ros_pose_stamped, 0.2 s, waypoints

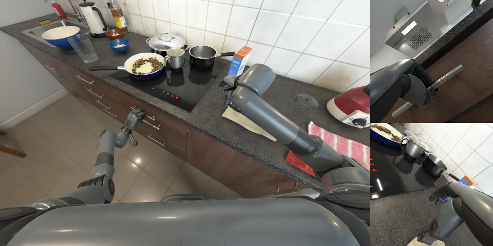R 548 -197 1000, 13 0 -99, 99 -1 13, 75, tips 17 1 123, 28 92 125, 6 93 124, -17 93 121. L 638 233 778, 78 -52 -34, -28 18 -94, 0, tips 16 -40 122, 24 -49 123, 6 -47 122, -13 -49 120. Base. Head -2 55. Camera 126 -3 1400, 57 -2 -82, -3 -100 0
right_pose: {position: {x: 0.5479, y: -0.1966, z: 0.9997}, orientation: {x: 0.708, y: 0.703, z: 0.048, w: 0.044}}
right_gripper: {position: 0.0747}
right_thumb: {thumb_x: 0.0169, thumb_y: 0.0013, thumb_z: 0.1234}
right_index: {index_x: 0.0277, index_y: 0.0923, index_z: 0.1247}
right_middle: {middle_x: 0.0056, middle_y: 0.0928, middle_z: 0.1245}
right_ring: {ring_x: -0.0167, ring_y: 0.0925, ring_z: 0.1211}
left_pose: {position: {x: 0.6377, y: 0.2335, z: 0.7779}, orientation: {x: -0.387, y: 0.720, z: -0.508, w: 0.271}}
left_gripper: {position: 0.0000}
left_thumb: {thumb_x: 0.0162, thumb_y: -0.0404, thumb_z: 0.1219}
left_index: {index_x: 0.0237, index_y: -0.0491, index_z: 0.1229}
left_middle: {middle_x: 0.0056, middle_y: -0.0474, middle_z: 0.1219}
left_ring: {ring_x: -0.0127, ring_y: -0.0487, ring_z: 0.1204}
base: {forward: 0.0000, left: 0.0000, turn_left: 0.000}
head: {pan: -0.033, tilt: 0.961}

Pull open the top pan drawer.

right_pose: {position: {x: 0.5455, y: -0.1964, z: 1.0011}, orientation: {x: 0.709, y: 0.702, z: 0.047, w: 0.044}}
right_gripper: {position: 0.0750}
right_thumb: {thumb_x: 0.0173, thumb_y: 0.0024, thumb_z: 0.1234}
right_index: {index_x: 0.0273, index_y: 0.0926, index_z: 0.1246}
right_middle: {middle_x: 0.0056, middle_y: 0.0930, middle_z: 0.1245}
right_ring: {ring_x: -0.0162, ring_y: 0.0927, ring_z: 0.1211}
left_pose: {position: {x: 0.6291, y: 0.2398, z: 0.7797}, orientation: {x: -0.389, y: 0.723, z: -0.503, w: 0.270}}
left_gripper: {position: 0.0001}
left_thumb: {thumb_x: 0.0222, thumb_y: -0.0705, thumb_z: 0.1067}
left_index: {index_x: 0.0227, index_y: -0.0328, index_z: 0.1146}
left_middle: {middle_x: 0.0056, middle_y: -0.0438, middle_z: 0.1189}
left_ring: {ring_x: -0.0128, ring_y: -0.0441, ring_z: 0.1181}
base: {forward: -0.0001, left: 0.0000, turn_left: 0.001}
